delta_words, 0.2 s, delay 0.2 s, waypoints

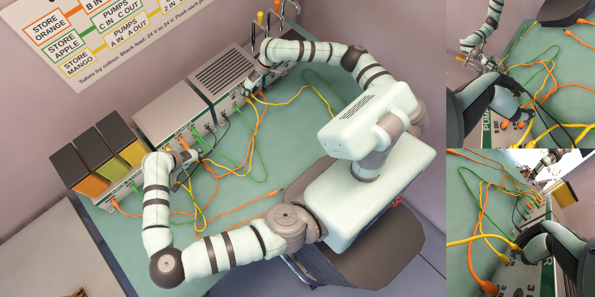R 6 988 648, -5 100 6, -82 -1 -57, 8, tips 14 30 104, 19 50 105, 5 51 105. L -205 955 354, -7 99 9, -77 0 -63, 39, tips 13 -13 104, 17 -65 106, 4 -65 106. Base. Camera 1104, -10 92 39, 99 10 0

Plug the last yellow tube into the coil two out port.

R left 12 away 14 tipaway 0 close 8t506537477i497475486m500485493 L left 1 down 1 away 1 cw 1 close 1t500500500i500500500m500501500 B500500500
